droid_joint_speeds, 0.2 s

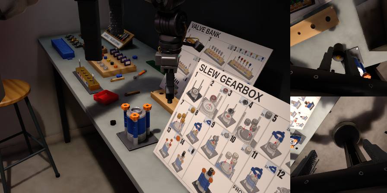R joints 141 6 -97 110 -68 47 -145, 367 -18 444, 0 0 -100, -25 -97 0, 110. L joints 104 49 -118 92 -72 8 -63, 536 421 147, 1 0 -100, -26 -97 0, 27. Torso joints 783. Camera 385 -447 567, 7 89 -46, 100 -9 -1

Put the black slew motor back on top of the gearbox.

[-0.01, -0.01, 0.00, 0.01, 0.01, -0.02, 0.02, 0.00, 0.38, 0.22, -0.12, 1.06, -0.05, -0.10, 1.29, 1.00, 0.007]
